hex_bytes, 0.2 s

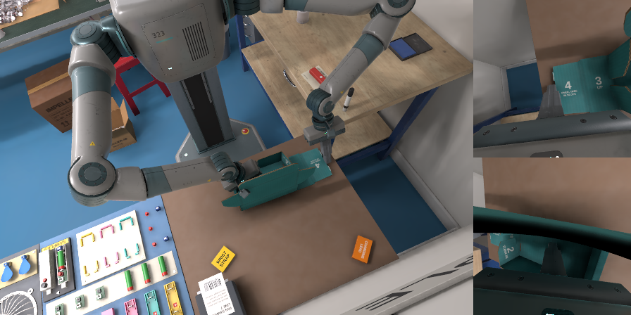R -35 983 399, 39 91 13, -86 41 -30, 0. L 220 983 489, 18 94 -30, -95 8 -32, 0. Base. Camera 999, -11 88 46, 99 12 0

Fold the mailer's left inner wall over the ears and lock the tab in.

800800800800800800FFF8007F27FA6DE8116F1FE2800800800
